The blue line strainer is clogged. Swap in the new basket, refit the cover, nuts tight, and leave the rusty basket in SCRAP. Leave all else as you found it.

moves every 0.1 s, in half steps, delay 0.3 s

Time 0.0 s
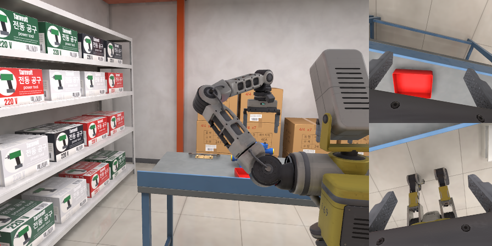C510 R653563512500600500599500484110e708521466 L578553512500600500401500516110e520518474

hold
B500500501
B500500505
B500500511
B500500516
B500500521
B500500526
B500500532
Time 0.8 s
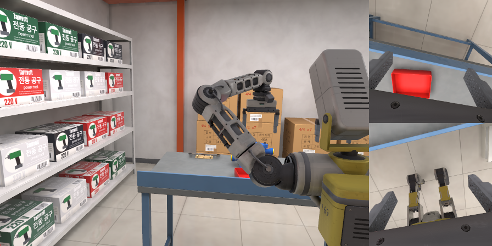C510 R653563512500600500599500485110e708521468 L577553512500600500401500515110e519518473

L498500499 B500500537
R498500499 B500500541
B500500545
B500500550
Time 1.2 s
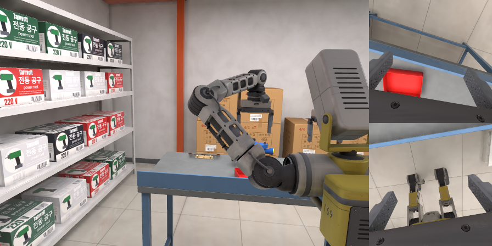C510 R644563515500600500600500493110e703521475 L569553508500600500400500506110e515518465

B500500554
B500500558
B500500561
B500500565
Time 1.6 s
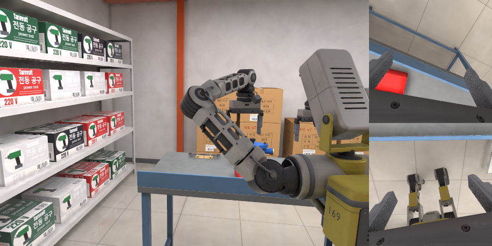C510 R630563518500600500600500508110e694521487 L557553501500600500400500492110e509518450

R498500501 B500500568
B500500571
R500500500 B500500574
B500500577
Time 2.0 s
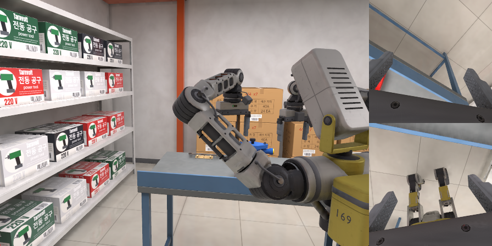C510 R611563519500600500596500526110e680521501 L542553488500600500404500474110e505518430

L499500498 B500500579
B500500580
B500500581
B500500582
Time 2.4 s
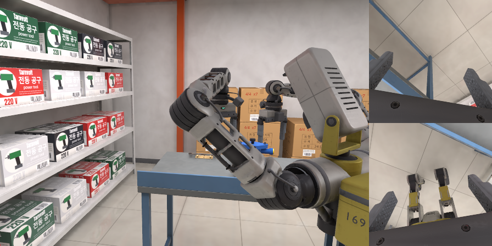C510 R588563516500600500588500548110e659521513 L528553470500600500412500452110e505518404

B500500583
B500500584
B500500584
B500500584
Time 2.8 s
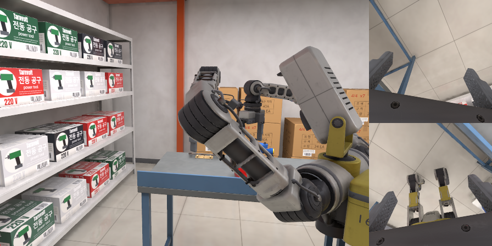C510 R565563506500600500573500568110e634521521 L518553446500600500427500432110e512518377

B500500583
B500500582
B500500581
B500500580
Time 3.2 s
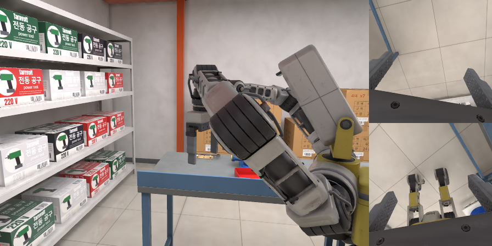C510 R544563490500600500553500585110e607521523 L514553420500600500447500415110e526518352

B500500578
B500500575
B500500573
B500500570
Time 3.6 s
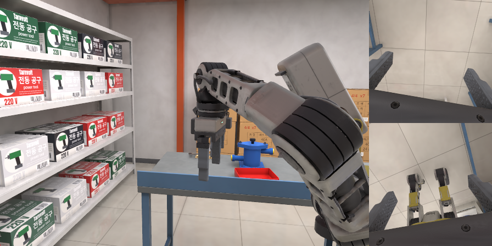C510 R528563469500600500530500595110e581521517 L517553394500600500470500405110e546518331

L499500502 B500500567
B500500564
B500500560
B500500556
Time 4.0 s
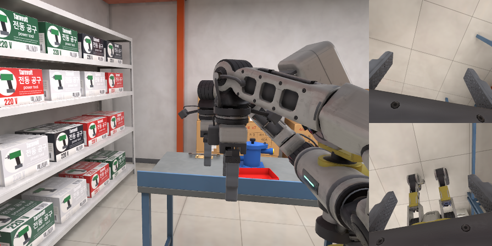C510 R519563448500600500507500600110e559521507 L525553373500600500493500400110e568518318

B500500553
B500500549
B500500544
B500500539
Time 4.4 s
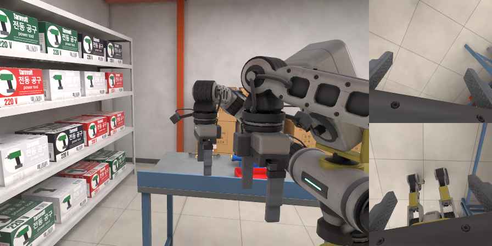C510 R515563430500600500489500599110e543521495 L535553357500600500511500401110e587518311

B500500534
R499500502 B500500529
B500500524
L499500502 B500500519
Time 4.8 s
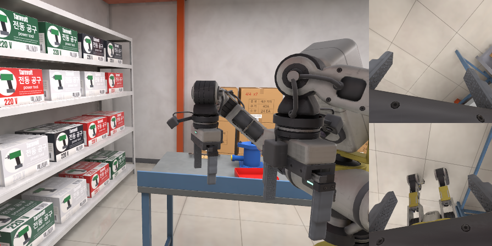C510 R514563415500600500475500597110e534521484 L545553346500600500525500403110e603518308

B500500514
B500500509
hold
hold
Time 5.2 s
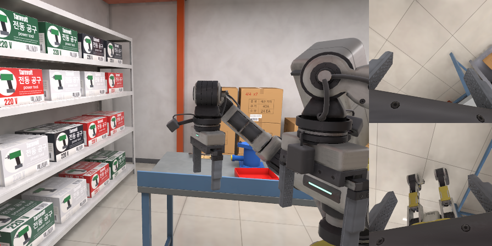C510 R515563408500600500467500595110e529521478 L550553341500600500533500406110e611518308

hold
R496502507 L496506507
R491504516 L489512515
R484506533 L480516532
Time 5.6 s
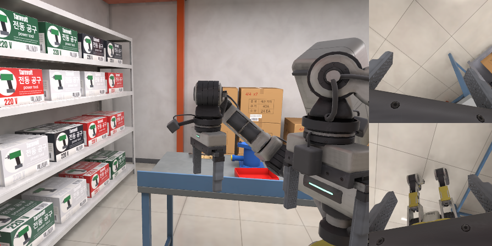C510 R515563406500600500466500594110e528521476 L552553340500600500534500406110e613518308

R475508549 L472518546
R466508563 L463518560
R464508571e504518556 L456520570e450478541
R463508574e509518555 L453522573e448480549
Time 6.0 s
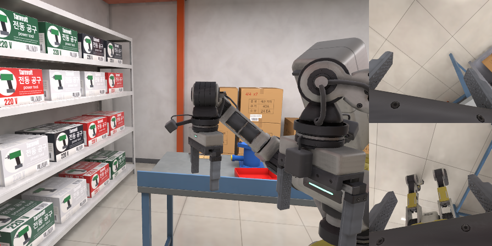C510 R513564410500600500466500594110e527522480 L549555344500600500534500406110e610517309

R461508574e508522550 L453522572e446486548
R466508565 L453522572e443492550
R472508552 L456522570e447494551
R481506536 L463520562
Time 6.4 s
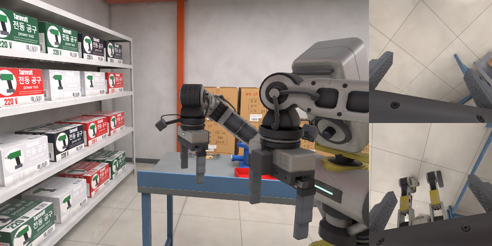C510 R505566425500600500466500594110e528527492 L540560358500600499534499406110e599513318

R489504522 L468518551
R495502509 L477516535
L486514519
L494506507
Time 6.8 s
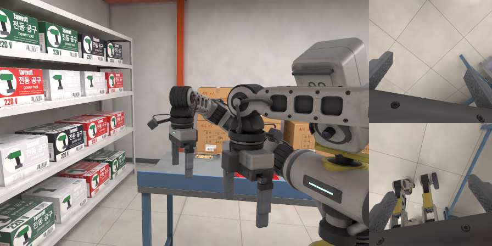C510 R499567437500600499466501594110e529531500 L530565374501600499534499406110e586512329

L499502502
hold
hold
hold
